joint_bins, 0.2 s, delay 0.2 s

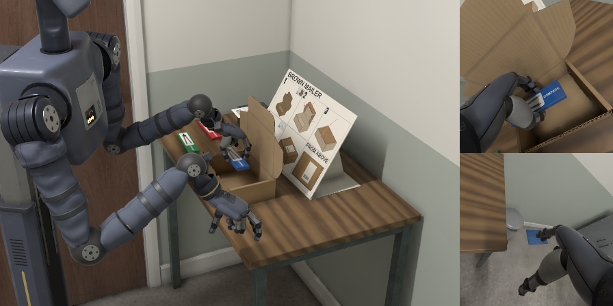R joints 16 6 -30 112 -6 -91 30, 506 -78 129, 0 0 -100, 100 0 0, 96, tips 15 -12 123, 24 105 124, 6 106 125, -10 40 66, -21 39 59. L joints -4 12 6 125 -6 -90 30, 438 331 111, 0 0 -100, -84 -54 1, 36, tips 15 -29 123, 24 -81 126, 6 -80 126, -10 -43 56, -22 -42 51. Torso joints 766. Base. Camera 723 -1424 1140, -15 86 -49, 99 17 0

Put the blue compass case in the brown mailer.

127 128 128 129 128 128 128 255 128 128 128 128 128 128 128 128 128 128 128 128 128 128 128 121 126 124 114 124 148 135 56 128 128 128 128 128 128 128 128 128 128 128 128 128 128 128 129 128 128 128
